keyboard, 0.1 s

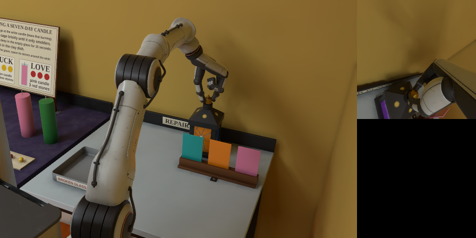R 141 571 1314, -1 100 -2, 95 2 30, 9, tips 23 45 177, 22 88 178, 9 62 95, -14 57 85, -30 57 77. Base. Camera 1667, 2 45 89, 100 -4 0

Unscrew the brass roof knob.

> a1 q8 x9 middle 0 0 -1 ring -1 0 -1
